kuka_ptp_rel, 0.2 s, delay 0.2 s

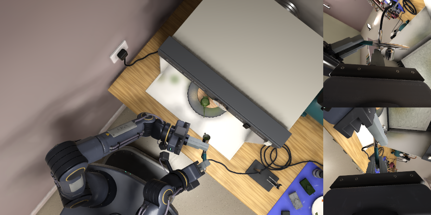R joints 60 -38 80 111 -26 56 146, 393 -161 218, 59 -46 -67, 63 -25 73, 11. L joints -32 33 -12 109 -71 -65 69, 446 -135 208, 16 -98 11, 85 8 -53, 0. Torso joints 307. Camera 423 17 1190, 7 4 -100, 49 -87 0

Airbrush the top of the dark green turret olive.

R: PTP_REL {A1 0.76, A2 -0.01, A3 0.52, A4 -0.34, A5 0.08, A6 -0.16, A7 -0.05}
R: GRIP(0.2)
L: PTP_REL {A1 0.21, A2 0.21, A3 -0.05, A4 -0.46, A5 -0.26, A6 -0.11, A7 0.31}
L: GRIP(0.3)
